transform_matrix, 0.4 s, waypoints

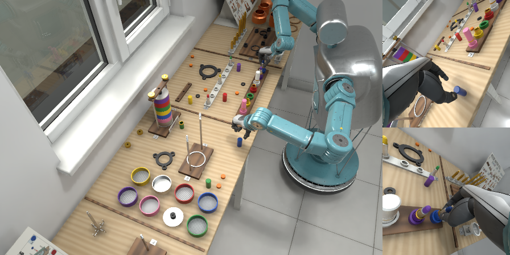R 445 -130 66, 1 0 -100, 64 -76 1, 0, tips 14 39 123, 16 61 124, 7 45 63. L 534 391 90, 0 0 -100, -77 64 -1, 24, tips 15 -20 124, 15 -74 126, 6 -44 74. Base. Camera 541 1281 1177, 15 -63 -76, -98 -17 -5
right matrix: 0.764 0.645 0.014 0.445 0.645 -0.764 -0.001 -0.130 0.010 0.010 -1.000 0.066; gripper: 0.000; thumb: 0.014 0.039 0.123; index: 0.016 0.061 0.124; middle: 0.007 0.045 0.063
left matrix: -0.641 -0.767 0.004 0.534 -0.767 0.641 -0.004 0.391 0.000 -0.005 -1.000 0.090; gripper: 0.024; thumb: 0.015 -0.020 0.124; index: 0.015 -0.074 0.126; middle: 0.006 -0.044 0.074
base: 0.000 0.000 0.000

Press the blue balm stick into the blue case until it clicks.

right matrix: 0.764 0.645 0.000 0.445 0.645 -0.764 0.002 -0.132 0.001 -0.001 -1.000 0.066; gripper: 0.003; thumb: 0.014 0.036 0.122; index: 0.015 0.064 0.125
left matrix: -0.641 -0.767 0.002 0.535 -0.767 0.641 -0.003 0.390 0.001 -0.004 -1.000 0.044; gripper: 0.014; thumb: 0.015 -0.027 0.124; index: 0.015 -0.067 0.125; middle: 0.006 -0.044 0.075
